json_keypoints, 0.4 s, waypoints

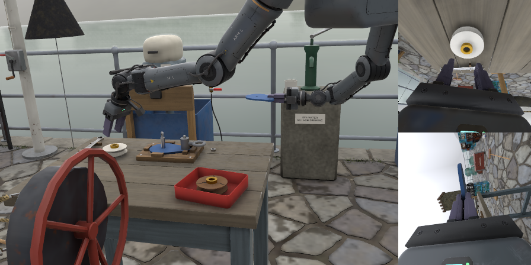R 567 -238 106, 80 60 0, 0 0 -100, 8. L 668 489 97, 41 16 -90, -36 93 0, 48. Base. Camera -643 1015 507, 78 -55 -30, -59 -81 -6
{"right": {"points": [470.5, -310.2, 105.9, 566.5, -238.3, 120.1, 566.5, -238.2, 92.2]}, "left": {"points": [618.8, 470.4, 205.1, 655.5, 521.4, 97.3, 680.0, 457.5, 97.1]}, "base": [0.0, 0.0, 0.000]}

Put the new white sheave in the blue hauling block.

{"right": {"points": [470.7, -310.3, 106.0, 566.6, -238.4, 117.1, 566.7, -238.3, 97.1]}, "left": {"points": [619.8, 470.1, 157.2, 656.5, 521.1, 49.4, 681.1, 457.3, 49.3]}, "base": [0.0, 0.2, 0.000]}
